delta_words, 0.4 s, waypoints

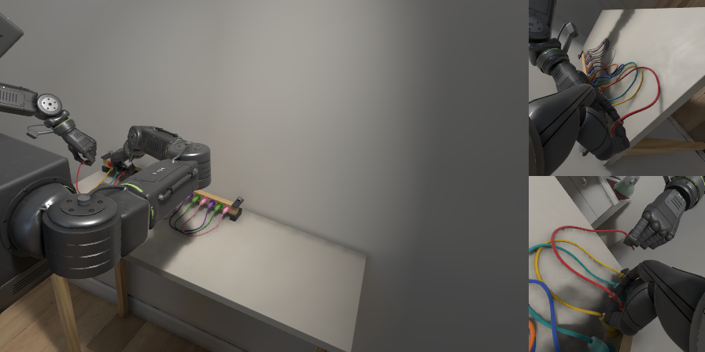R -364 613 950, 6 97 22, -94 -2 35, 2, tips 16 27 91, 16 46 91, 6 38 53, -8 36 48, -18 35 43. L -484 596 951, 7 97 21, -94 0 33, 3, tips 15 -27 91, 16 -46 92, 6 -38 55, -8 -35 49, -18 -35 44. Base. Camera 647, 8 50 86, 99 -16 0

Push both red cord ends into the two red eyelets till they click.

R right 4 down 3 away 6 tipaway 0 close 2t502521488i504482487m500500500r500501499l500500500 L away 1 tipaway 0 close 2t500496499i501505497m500500500r500499499l500500500 B500500500
